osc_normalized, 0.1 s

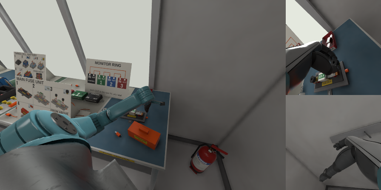R 522 -306 358, 84 31 -44, 34 -94 -1, 96, tips 15 -12 123, 21 106 124, 4 106 125. L 477 369 78, 0 0 -100, -72 -69 0, 19, tips 15 -30 124, 22 -64 125, 4 -65 125. Base. Head 44 38. Camera 118 60 562, 57 55 -61, 69 -72 0

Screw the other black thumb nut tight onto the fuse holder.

[0.000, 0.000, 0.000, 0.000, 0.000, 0.000, -1.00, 0.000, 0.000, 0.000, 0.000, 0.000, 0.000, 0.000, 0.000, 0.000, -0.049, 0.053, -0.007, 0.000, 0.000, 0.000, 0.90, 0.000, 0.000, 0.000, 0.000, 0.000, 0.000, 0.000, 0.000, 0.000, 0.000, 0.000, 0.000, 0.000, 0.000]
